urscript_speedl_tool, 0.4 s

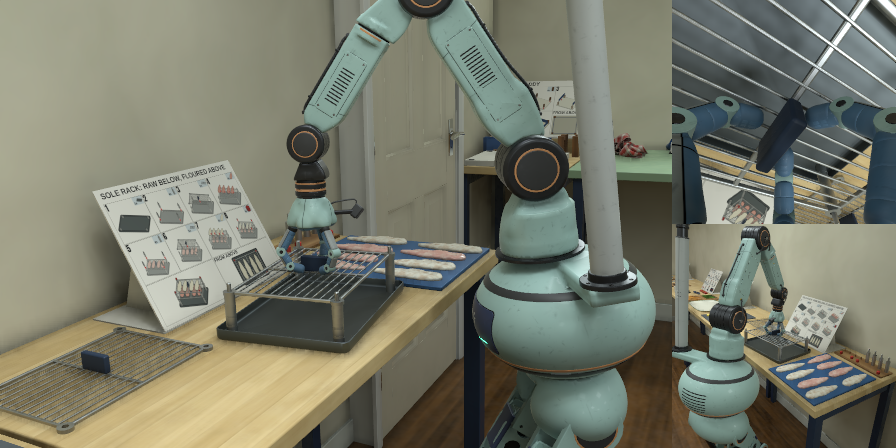R -59 408 1345, 0 100 -5, -34 -5 -94, 39, tips 0 -27 133, 24 14 133, -23 13 132. Base. Camera 495, -1 23 97, 100 4 0

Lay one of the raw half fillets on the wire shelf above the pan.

speedl(in_tool([-0.003, -0.013, -0.097, 0.00, -0.01, 0.21]), a=5)
rq_move(157)
set_thumb([0.000, -0.018, 0.014])
set_index([0.017, 0.010, 0.020])
set_middle([-0.022, 0.014, 0.020])
set_base([0.000, 0.000, 0.000])
